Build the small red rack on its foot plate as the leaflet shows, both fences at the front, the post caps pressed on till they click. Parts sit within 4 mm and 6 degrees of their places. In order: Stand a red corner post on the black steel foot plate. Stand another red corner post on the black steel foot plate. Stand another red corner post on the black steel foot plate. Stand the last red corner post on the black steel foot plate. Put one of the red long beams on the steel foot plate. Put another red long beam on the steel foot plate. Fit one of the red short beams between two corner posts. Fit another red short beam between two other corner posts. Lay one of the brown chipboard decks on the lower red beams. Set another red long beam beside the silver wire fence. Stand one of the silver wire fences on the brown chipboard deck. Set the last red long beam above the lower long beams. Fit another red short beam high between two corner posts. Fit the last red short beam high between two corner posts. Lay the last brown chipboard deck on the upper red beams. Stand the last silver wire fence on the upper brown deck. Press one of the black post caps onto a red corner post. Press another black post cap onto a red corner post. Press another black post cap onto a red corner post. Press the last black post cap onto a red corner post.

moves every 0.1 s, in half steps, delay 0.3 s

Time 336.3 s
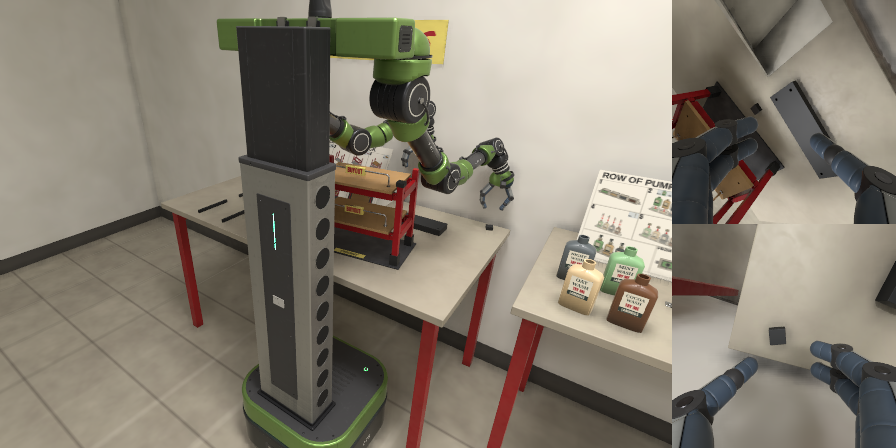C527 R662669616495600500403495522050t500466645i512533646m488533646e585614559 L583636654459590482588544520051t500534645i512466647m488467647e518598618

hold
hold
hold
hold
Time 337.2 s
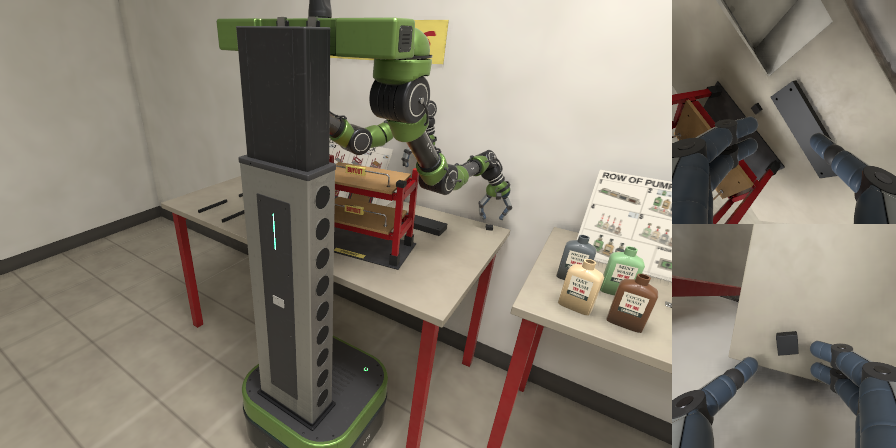C527 R663677617500600500403500524049t500467645i512533647m488532646e585615559 L583636654459589482588544519051t500534645i512466647m488467647e518598618

R494542500t500505500i500495500m500495500
Rt500505500i500495500m500495500
R497506499t500505500i500495500m500495500
Rt500505500i500495500m500495500
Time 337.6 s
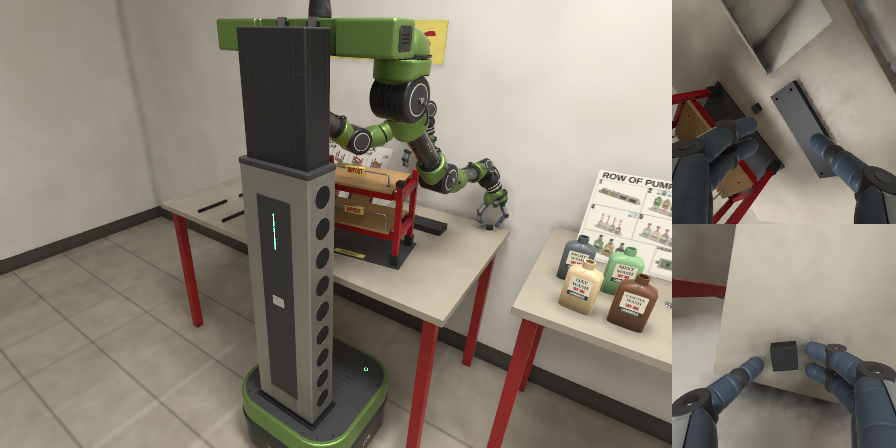C527 R662686617500600500403500524036t500473645i512526647m488526646e585614560 L583636654459589482588544519051t500534645i512466647m488467647e518598618

Rt500505500i500495500m500495500
Rt500505500i500495500m500495500
Rt500501500i500499500m500499500
Rt500510496i500492497m500493497
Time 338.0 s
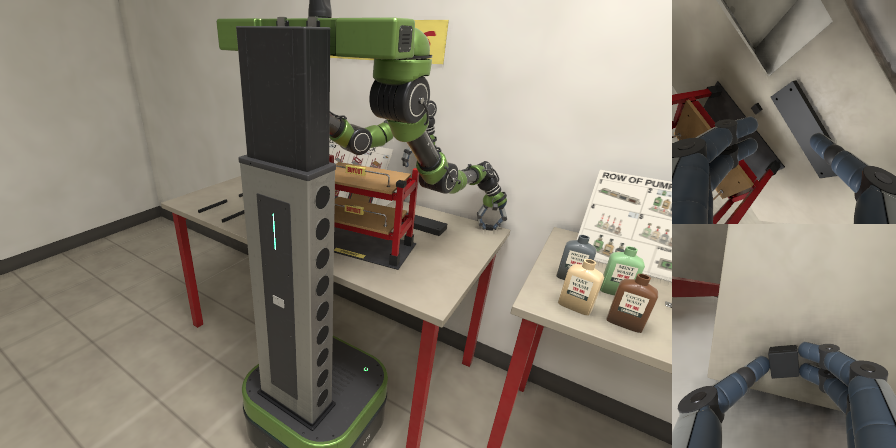C527 R662687617500600500403500524025t500479645i512521647m488521647e585614560 L583636654459589482588544519051t500534645i512466647m488467647e518598618

R496496499t500520491i500484494m500485494
R497490499t500528486i500478491m500478491
R497472499t500526487
R497450499
R497416499i500478491m500478491
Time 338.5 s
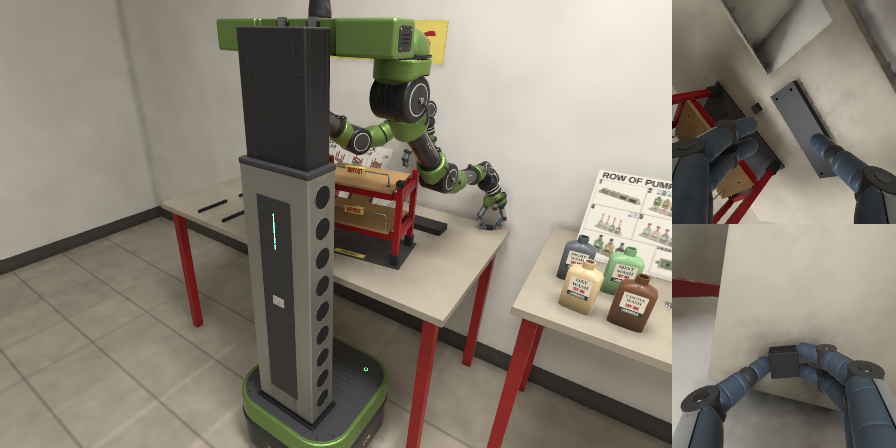C527 R662687617500600500403500524021t500481644i512520646m488520646e585614560 L583636654459589482588544519051t500534645i512466647m488467647e518598618

R501386496501500502500 L496494499
R518368484506502511500 L490474508503500503500
R537364465511504520500 L484452516508498506500
R554364453516504528500 L480436521511496509500
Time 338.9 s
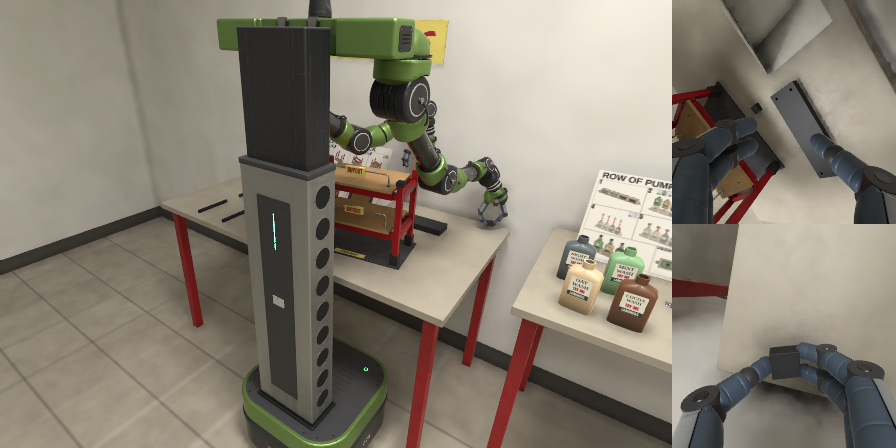C527 R662679617500600500403500524021t500482644i512520646m488520646e584615559 L583636654459589482588544519051t500534645i512466647m488467647e518598618

R562366446519504532500 L478430522511496509500
R563368441520502534500 L477430520509494510500
R561370442521502531500 L477430520509494508500
R552384447518502528500 L478440518509494508500
